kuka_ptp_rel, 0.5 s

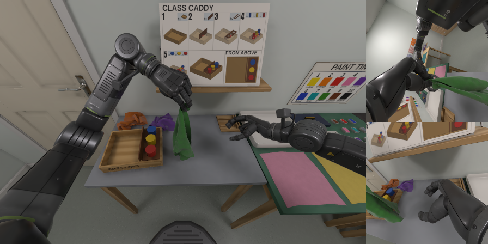R joints 60 80 -67 124 -106 27 -110, 440 -199 222, 6 76 -64, 100 -8 0, 55, tips 15 12 124, 24 82 125, 7 82 125, -10 41 66, -21 39 59. L joints 73 16 -37 85 114 -96 -77, 425 -11 361, 10 -54 -84, 77 57 -28, 0, tips 14 -39 126, 24 -48 125, 6 -48 126, -10 -43 56, -22 -42 51. Torso joints 297. Base. Head 0 42. Camera 94 -2 612, 72 0 -70, 0 -100 0

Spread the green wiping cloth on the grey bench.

R: GRIP(54.9)
L: PTP_REL {A1 0.70, A2 -2.51, A3 0.40, A4 -3.16, A5 1.74, A6 -5.64, A7 -10.82}
